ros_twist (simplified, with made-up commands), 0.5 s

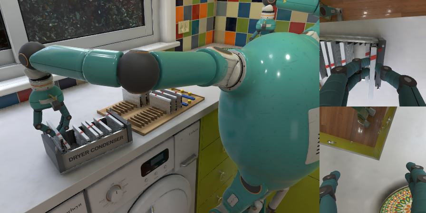R 311 -348 201, 1 1 -100, 84 54 1, 126, tips 0 -75 146, 12 74 147, -12 74 147. L 210 706 131, 5 -3 -100, -13 99 -3, 5, tips 0 11 145, 12 -11 146, -12 -11 146. Base. Camera -514 767 525, 77 -46 -45, -52 -85 -3

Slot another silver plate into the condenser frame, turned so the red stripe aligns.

right_twist: {linear: {x: 0.000, y: 0.000, z: 0.000}, angular: {x: 0.00, y: 0.00, z: 0.00}}
right_gripper: {position: 0.126}
right_thumb: {thumb_x: 0.000, thumb_y: 0.000, thumb_z: 0.000}
right_index: {index_x: 0.000, index_y: 0.000, index_z: 0.000}
right_middle: {middle_x: 0.000, middle_y: 0.000, middle_z: 0.000}
left_twist: {linear: {x: 0.008, y: 0.002, z: -0.011}, angular: {x: 0.00, y: 0.06, z: 0.00}}
left_gripper: {position: 0.000}
left_thumb: {thumb_x: 0.000, thumb_y: 0.000, thumb_z: 0.000}
left_index: {index_x: 0.000, index_y: 0.000, index_z: 0.000}
left_middle: {middle_x: 0.000, middle_y: 0.000, middle_z: 0.000}
cmd_vel: {linear: {x: 0.000, y: 0.000}, angular: {z: 0.000}}
